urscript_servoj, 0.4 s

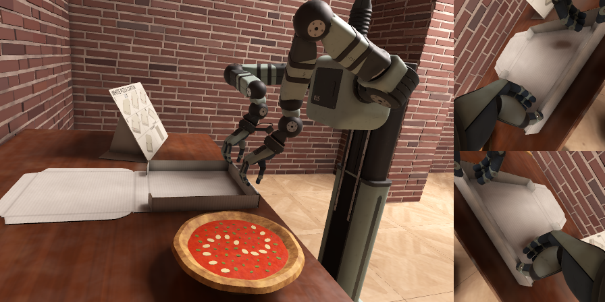R joints 84 31 78 131 81 46 -1, 387 -95 867, -7 -1 -100, 98 17 -8, 19, tips 12 23 104, 17 55 105, 3 55 106, -10 56 103. L joints 120 1 31 132 35 40 12, 389 90 865, -6 2 -100, -98 18 6, 20, tips 12 -23 105, 18 -56 106, 3 -56 105, -11 -56 102. Torso joints 758. Base. Camera 745 879 1207, -30 -91 -29, -95 29 10
servoj([1.4700, 0.5426, 1.3681, 2.2828, 1.4190, 0.8048, -0.0188]) # right
rq_move(194) # right
set_thumb([0.012, 0.023, 0.104]) # right
set_index([0.017, 0.055, 0.105]) # right
set_middle([0.003, 0.055, 0.106]) # right
set_ring([-0.010, 0.056, 0.103]) # right
servoj([2.0990, 0.0223, 0.5485, 2.3088, 0.6049, 0.6997, 0.2080]) # left
rq_move(190) # left
set_thumb([0.012, -0.023, 0.105]) # left
set_index([0.018, -0.056, 0.106]) # left
set_middle([0.003, -0.056, 0.105]) # left
set_ring([-0.011, -0.056, 0.102]) # left
set_torso([0.758])
set_base([0.000, 0.000, 0.0000])

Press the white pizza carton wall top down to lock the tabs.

servoj([1.4854, 0.5355, 1.3573, 2.2768, 1.4077, 0.7817, -0.0196]) # right
rq_move(201) # right
set_thumb([0.012, 0.025, 0.104]) # right
set_index([0.018, 0.054, 0.105]) # right
set_middle([0.004, 0.052, 0.105]) # right
set_ring([-0.010, 0.053, 0.103]) # right
servoj([2.1023, 0.0296, 0.5499, 2.3021, 0.5964, 0.6758, 0.1931]) # left
rq_move(206) # left
set_thumb([0.012, -0.027, 0.105]) # left
set_index([0.018, -0.052, 0.106]) # left
set_middle([0.004, -0.053, 0.105]) # left
set_ring([-0.011, -0.053, 0.102]) # left
set_base([0.000, 0.000, 0.0003])
